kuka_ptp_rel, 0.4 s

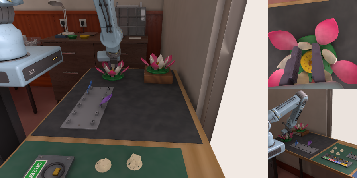R joints 17 62 39 121 5 5 79, 453 207 55, -7 57 -82, 99 13 1, 21. Torso joints 568. Camera 609 -618 324, -6 90 -44, 100 7 0

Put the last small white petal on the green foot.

PTP_REL {A1 -0.30, A2 1.66, A3 -0.60, A4 -0.71, A5 -0.11, A6 -0.82, A7 -0.41}
GRIP(11.1)
